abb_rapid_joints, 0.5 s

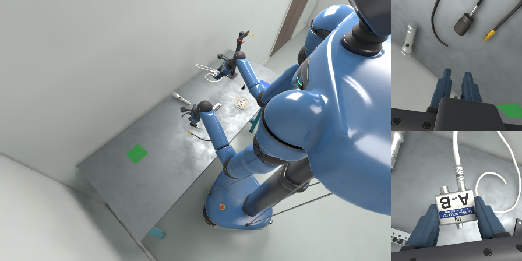R joints 34 11 96 19 -79 126, 553 -451 183, 56 1 -83, 30 -94 19, 54. L joints -34 6 102 -7 -78 -124, 512 -39 173, 48 -17 -86, -29 89 -35, 20. Torso joints 845. Base. Camera 140 523 1074, 28 -46 -84, -85 -53 2
T_ROB_R: MoveAbsJ [34.3,11.2,95.9,19.1,-78.9,126.0], vmax, fine, tool0;
T_ROB_R: g_MoveTo 54.0;
T_ROB_L: MoveAbsJ [-33.7,6.2,101.7,-7.1,-77.9,-124.1], vmax, fine, tool0;
T_ROB_L: g_MoveTo 20.0;
Set_torso [845.0];
Set_base [0.0,0.0,0.0];

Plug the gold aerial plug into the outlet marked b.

T_ROB_R: MoveAbsJ [34.3,11.2,95.9,19.2,-78.8,125.9], vmax, fine, tool0;
T_ROB_R: g_MoveTo 44.2;
T_ROB_L: MoveAbsJ [-33.8,7.6,94.9,-7.5,-78.5,-131.0], vmax, fine, tool0;
